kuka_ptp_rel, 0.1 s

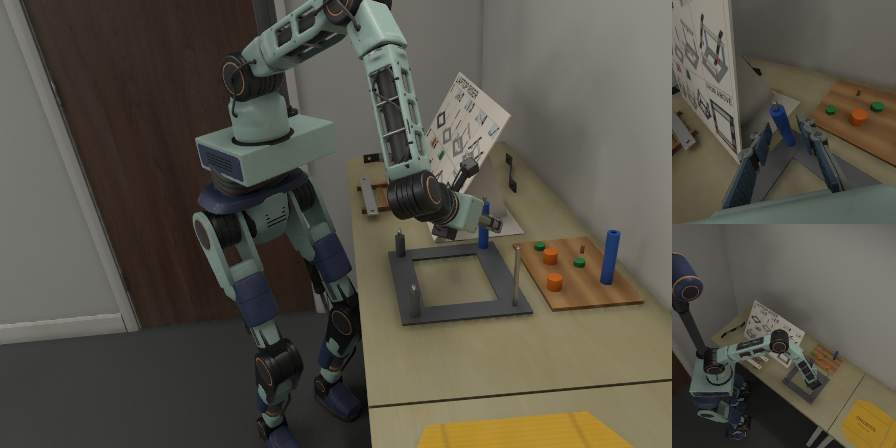R joints -7 62 -21 90 74 81 27, 530 163 68, -12 82 -56, 99 14 0, 45. Torso joints 382. Base. Camera 1054 -613 566, -70 55 -46, 66 75 -11

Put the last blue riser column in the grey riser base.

PTP_REL {A1 0.52, A2 -2.03, A3 -0.50, A4 0.96, A5 -0.18, A6 0.32, A7 1.21}
